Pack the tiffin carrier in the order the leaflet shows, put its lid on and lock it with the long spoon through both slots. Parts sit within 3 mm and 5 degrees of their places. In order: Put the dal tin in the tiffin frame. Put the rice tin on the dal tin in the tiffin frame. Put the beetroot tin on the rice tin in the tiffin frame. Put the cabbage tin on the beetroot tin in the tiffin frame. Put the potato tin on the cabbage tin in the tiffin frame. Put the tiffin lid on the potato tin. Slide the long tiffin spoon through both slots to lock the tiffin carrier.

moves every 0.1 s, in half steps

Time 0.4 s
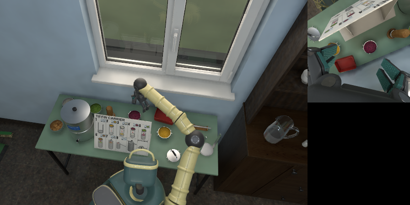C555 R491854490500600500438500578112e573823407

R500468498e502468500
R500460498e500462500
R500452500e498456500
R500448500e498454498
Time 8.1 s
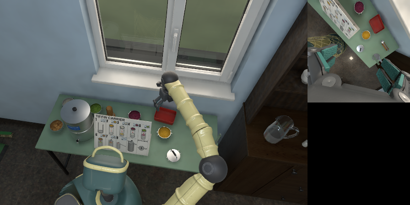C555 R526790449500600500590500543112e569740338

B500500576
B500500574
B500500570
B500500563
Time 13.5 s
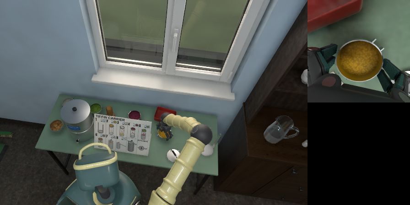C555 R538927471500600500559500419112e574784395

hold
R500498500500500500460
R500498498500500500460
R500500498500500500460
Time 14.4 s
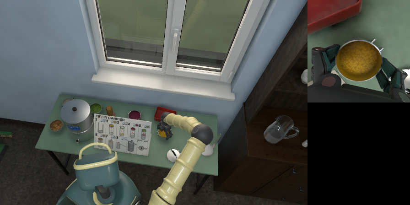C555 R538923471500600500559500419102e575781394

R507402495
R519386490
R535380481
R551382475498498502500
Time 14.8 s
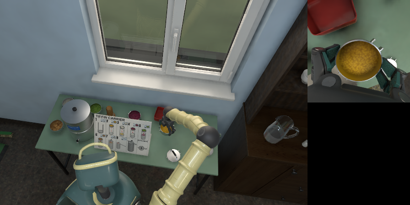C555 R542901469500600501559501419102e579768382

R567390468e541444419
R576400462
R584406457500498500500
R591414453
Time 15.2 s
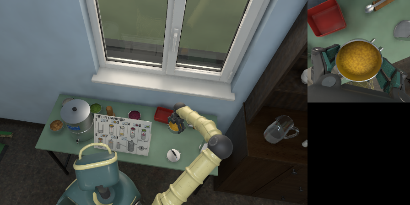C555 R555881462500600501560501420102e589757364

R598422448498498500500
R602432447498498500500
R607442446498496500500
R611452445
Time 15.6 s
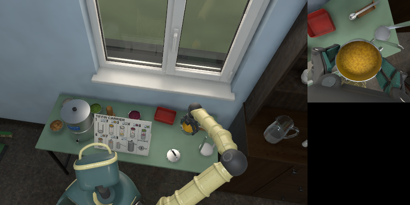C555 R579864450500600501562501422102e599753344

R616466442498498500500
R616480440498498500500
R614492442500496498500
R607506446
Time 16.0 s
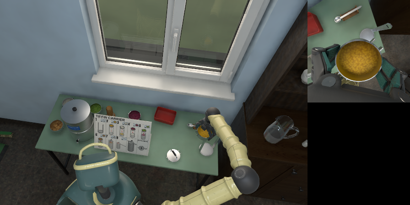C555 R600859439499600500563501423102e608756326

R593514453498498500500
R574518464
R551516475
R531510482
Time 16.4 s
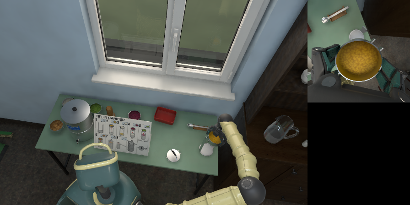C555 R620863429499600500565501424102e614762317

R516504491
hold
hold
R498498500
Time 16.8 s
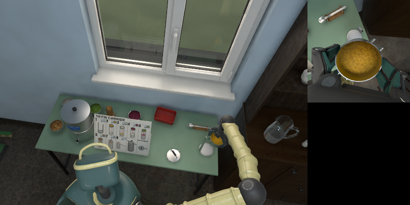C555 R622864428500600500565500424102e614762316

hold
R498498502
R497498503500498500500
R495498503
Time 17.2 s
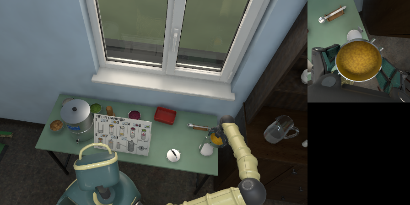C555 R622864428500600500565500424102e614762316

hold
R498496502
hold
hold
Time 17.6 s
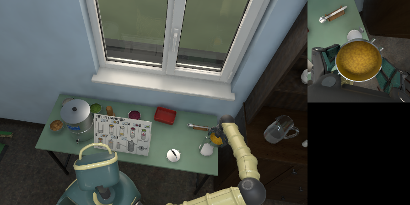C555 R621864428500600500565500424102e614762317

R501500504500504498500
R502504509500508498500
R501514513
R498524518
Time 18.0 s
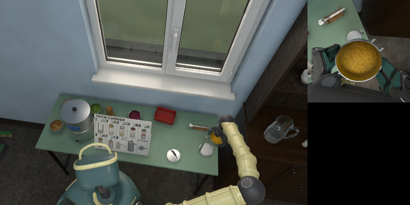C555 R622865429500600500563500422102e614763319

R494526525
R491522531
R491512533
R491502531
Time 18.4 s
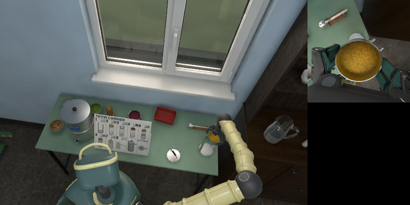C555 R621870435500600500563500422102e613765326

R492500525
R494502519
R495510511502500500500
R497520505
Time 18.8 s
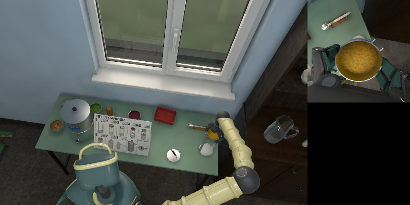C555 R620872440500600500563500422102e613766330

R498526500
R498532500
R498544500
R498560500
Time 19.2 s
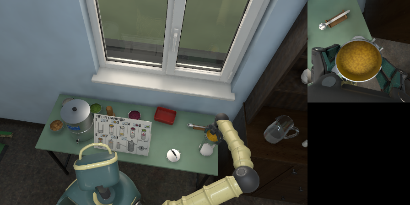C555 R620878440500600500563500422103e614769332

R500578500
R500590500e505534530
R500596500
R500594500
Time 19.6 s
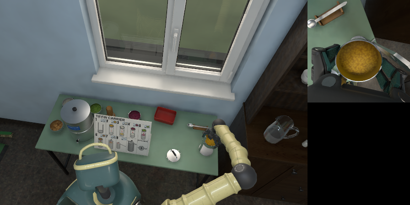C555 R620898440500600500563500422102e615777339

R498592500
R498588500
R500576500
R500558500
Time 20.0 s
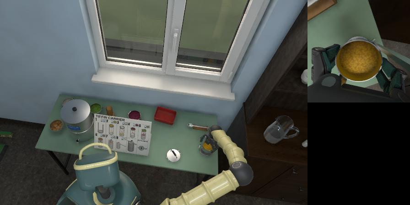C555 R620918440500600500563500422102e617787345

R496534499502498498500
R496516499500494498500
R496508499500490500500
R493504503500488500500
